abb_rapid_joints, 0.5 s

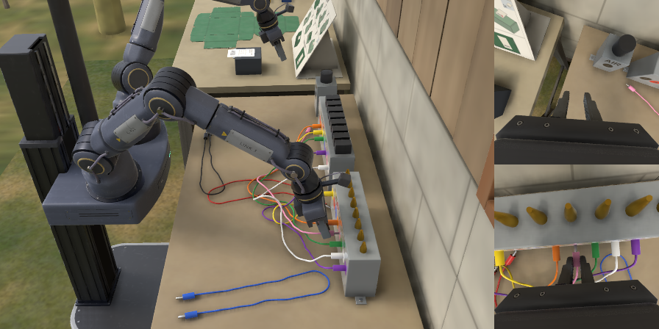R joints 9 45 -9 71 -11 42 -11, 637 -360 879, 32 0 -95, 0 -100 0, 12. L joints 35 25 24 81 -35 54 11, 552 428 995, 33 8 -94, 24 -97 0, 27. Torso joints 480. Base. Camera 509 -1261 1741, -5 81 -59, 100 3 -4
T_ROB_R: MoveAbsJ [9.3,44.5,-9.0,70.6,-10.7,42.0,-11.3], vmax, fine, tool0;
T_ROB_R: g_MoveTo 12.4;
T_ROB_L: MoveAbsJ [34.7,24.8,24.0,80.6,-34.6,54.2,10.6], vmax, fine, tool0;
T_ROB_L: g_MoveTo 27.4;
Set_torso [480.5];
Set_base [0.0,0.0,0.0];

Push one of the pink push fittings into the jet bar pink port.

T_ROB_R: MoveAbsJ [9.7,47.7,-8.1,65.1,-10.0,40.7,-11.5], vmax, fine, tool0;
T_ROB_R: g_MoveTo 0.4;
T_ROB_L: MoveAbsJ [18.2,33.5,18.2,84.0,-47.2,50.9,40.8], vmax, fine, tool0;
Set_base [-0.4,0.1,0.0];
